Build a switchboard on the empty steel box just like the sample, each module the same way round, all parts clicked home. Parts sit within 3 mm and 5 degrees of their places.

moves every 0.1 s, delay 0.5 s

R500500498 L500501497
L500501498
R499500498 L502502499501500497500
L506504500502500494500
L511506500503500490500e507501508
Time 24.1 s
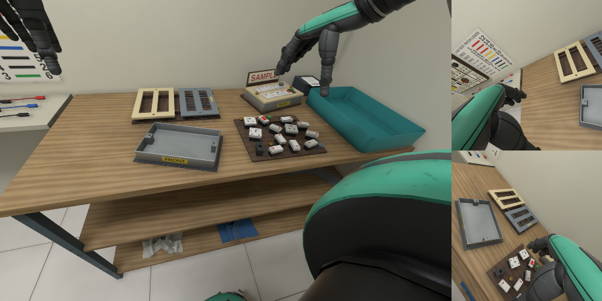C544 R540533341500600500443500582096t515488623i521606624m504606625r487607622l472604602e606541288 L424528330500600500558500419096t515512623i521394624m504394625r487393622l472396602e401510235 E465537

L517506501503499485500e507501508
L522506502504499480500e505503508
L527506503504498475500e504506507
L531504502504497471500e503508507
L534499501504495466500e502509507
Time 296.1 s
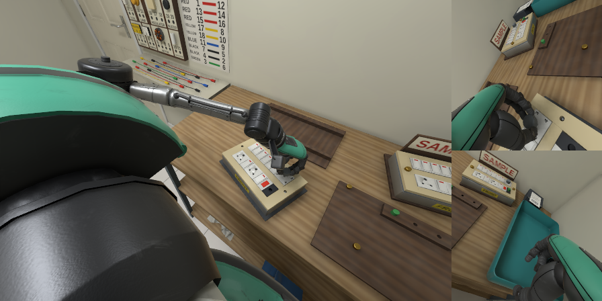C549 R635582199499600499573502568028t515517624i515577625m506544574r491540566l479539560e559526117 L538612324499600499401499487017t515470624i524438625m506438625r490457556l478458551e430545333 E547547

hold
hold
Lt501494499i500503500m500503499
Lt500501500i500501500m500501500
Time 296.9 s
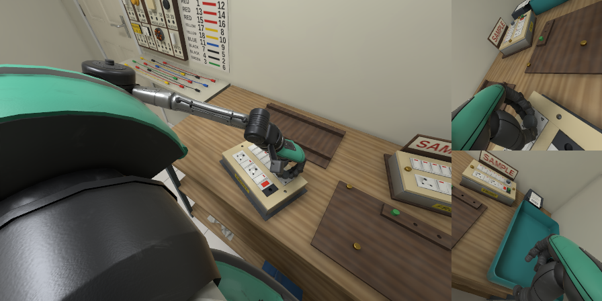C549 R635582199499600499573502568028t515517624i515577625m506544574r491540566l479539560e559526117 L538615324499600499401499487017t515470624i524438625m506438625r490457556l478458551e431546333 E547547

Lt500508500i500492500m500492500r500502504l500501503
Lt500506500r500501504
Lr500502507l501502506
Ll500501503
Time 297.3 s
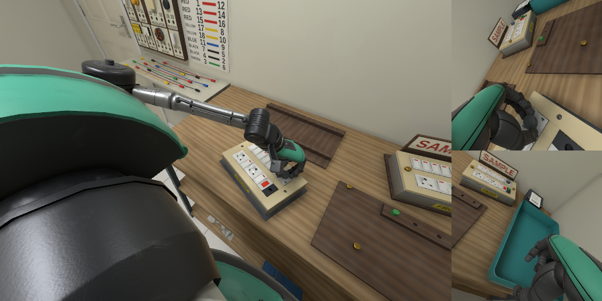C549 R635582199499600499573502568028t515517624i515577625m506544574r491540566l479539560e559526117 L538615324499600499401499487020t515472625i524437626m506437626r490457556l478458551e431546333 E547547

Lr500500504l500500503
Lr500500502l500500502
L499500499r500500502
L499499499
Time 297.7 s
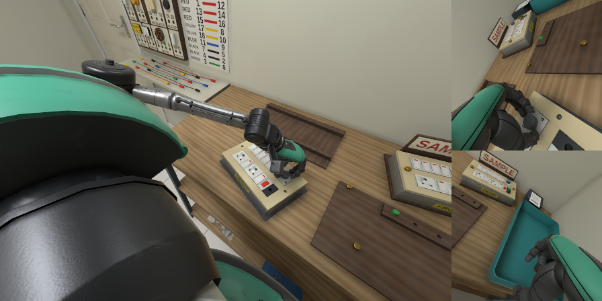C549 R635582199499600499573502568028t515517624i515577625m506544574r491540566l479539560e559526117 L538615324499600499401499487035t515478625i524429626m507429626r490458559l478459553e431546333 E547547

L499493499500500502500r500500502l501500501
L500483499500500506500e516495507
L500482499499500509500
L501490499499500510500l500501501
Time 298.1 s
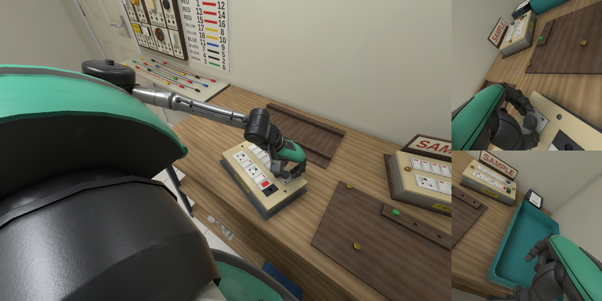C549 R635582199499600499573502568028t515517624i515577625m506544574r491540566l479539560e559526117 L538615324499600499401499487036t515479625i524428626m507428626r490459564l478460557e431546333 E547547

L494498498499500508500
L483500497
L479503497
L486507497500500501500
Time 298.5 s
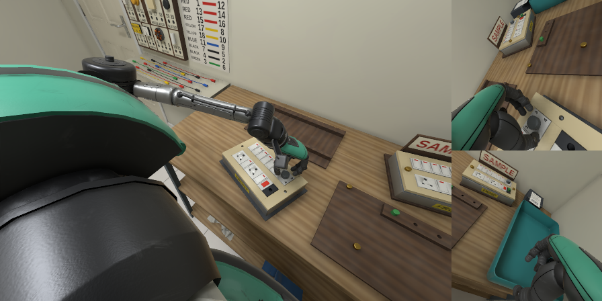C549 R635582199499600499573502568028t515517624i515577625m506544574r491540566l479539560e559526117 L539610324495600499401495487036t515479625i524428626m507428626r490459566l479460559e432544334 E547547

L495510498
L500511499
L500512500i500499500
L498516500i500497501
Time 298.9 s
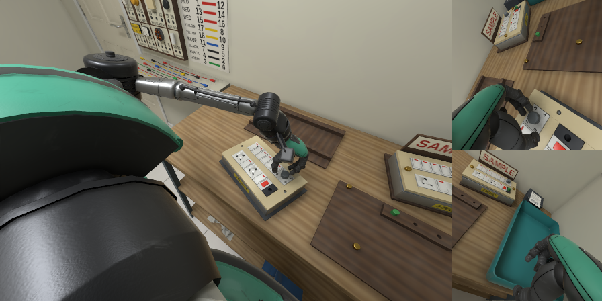C549 R635582199499600499573502568028t515517624i515577625m506544574r491540566l479539560e559526117 L534609323486599498402486487036t515479625i524428626m507428626r490459566l478461559e433543335 E547547

L497516500i500494501m500495501
Li500492502m500493502
L495515500i500490503m500491503
Li501489503m501490503
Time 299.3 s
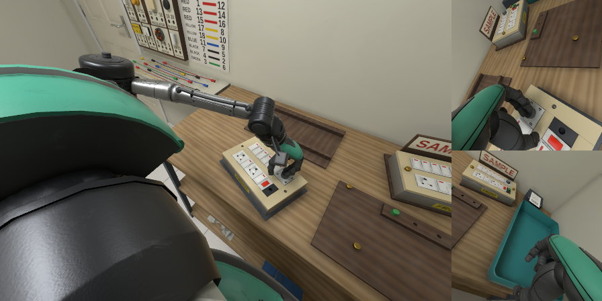C549 R635582199499600499573502568028t515517624i515577625m506544574r491540566l479539560e559526117 L533611323486599498402486487033t515479625i524431625m506431624r490459566l478461559e432543334 E547547

L495514501499499503500i501487503m501489504
L495510501i501486503m501488504
L496503501i501485503m501488504
L497496501i501485503m501488504
L499491501
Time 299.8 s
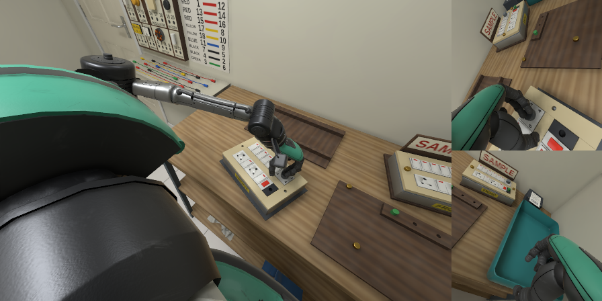C549 R635582199499600499573501568028t515517624i515577625m506544574r491540566l479539560e560526118 L534612323488599498402487487031t515479625i523434623m506433623r490459566l478461559e432543335 E547547

L500491499
L499494498i500506499m500504499
Li500509499m500507498
Li500508499m499507498
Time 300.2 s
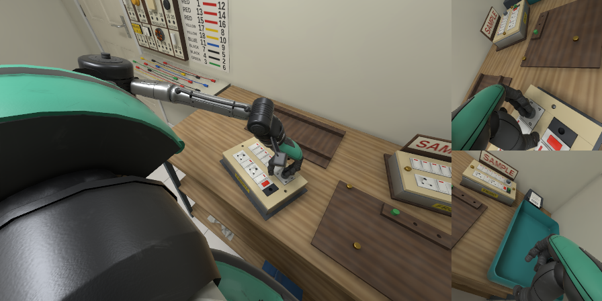C549 R635582199499600499573501568028t515517624i515577625m506544574r491540566l479539560e560526118 L533611323486599498402486486037t515479625i523428626m506427626r490459566l478461560e432543334 E547547

Li500504499
Lm500502499
E498500
E483502
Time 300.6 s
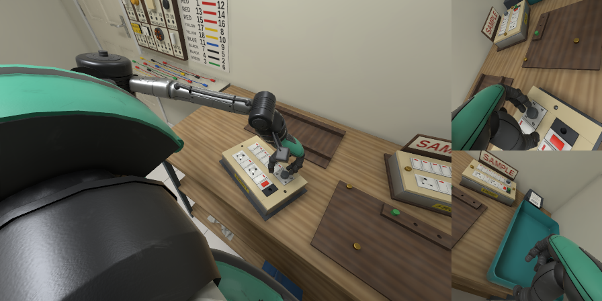C549 R635582199499600499573502568028t515517624i515577625m506544574r491540566l479539560e559526117 L533608323485599497402485486042t515479625i524421627m507422627r490459566l478461559e431542334 E547547

E454506
E418511
E387515
E369517
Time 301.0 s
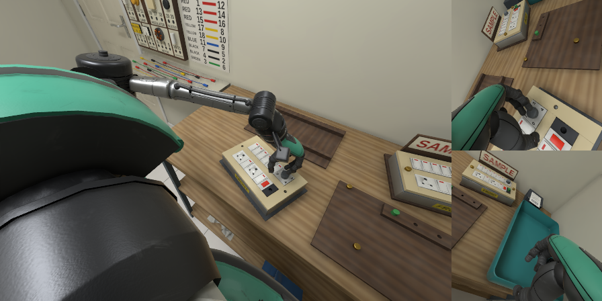C549 R635582199499600499573502568028t515517624i515577625m506544574r491540566l479539560e559526117 L533608323485599497402485486037t515479625i524428625m506428625r490459566l478461560e431542334 E547547

E367517
E382515
E412512
hold
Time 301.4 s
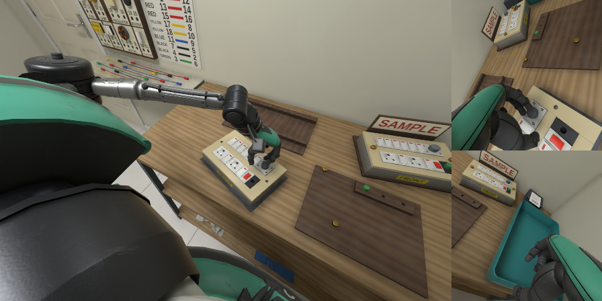C551 R638581227499600499558502582028t515517624i515577625m506544574r491540566l479539560e580525132 L513607329486599494407485467036t515479625i524428625m507428625r490459566l478461559e412541319 E536548

hold
hold
hold
hold
